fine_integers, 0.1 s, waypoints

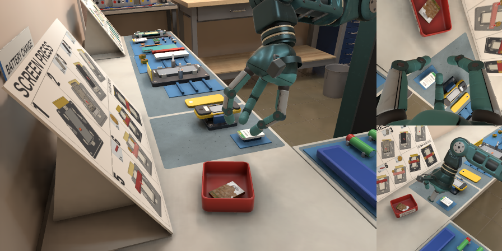R 533 -10 79, 44 -13 -89, 10 -97 20, 41, tips 0 -29 152, 24 14 152, -25 15 152. Camera 911 349 364, -49 -72 -49, -81 59 -5
53263,-955,7940,28861,2173,6635,4126,0,-2917,15238,2443,1411,15245,-2547,1471,15222

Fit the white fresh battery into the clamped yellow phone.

48739,-3925,7385,28251,2083,6911,4173,0,-2909,15270,2460,1454,15256,-2510,1424,15244
